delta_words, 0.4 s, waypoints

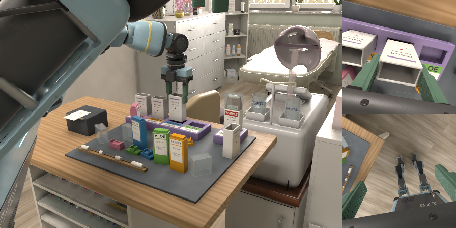R 56 28 529, 0 100 0, 17 0 -99, 110. L 10 405 1175, 0 100 0, 83 0 -56, 58. Base. Camera 534, -1 37 93, 100 4 0

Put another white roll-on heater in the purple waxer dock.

R right 0 tipaway 0 L down 22 near 1 tipright 1 close 3 B500500500
